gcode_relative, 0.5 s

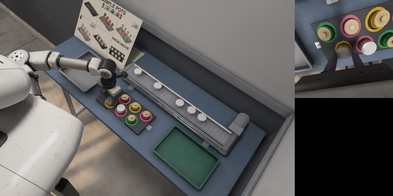R 577 -51 53, 0 0 -100, -29 -96 0, 40. Base. Camera 39 -418 1004, 54 18 -82, 42 -91 8

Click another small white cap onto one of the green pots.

G91 G1 X0.4 Y0.0 Z11.0 A0.0 B0.0 C0.0 S51.7
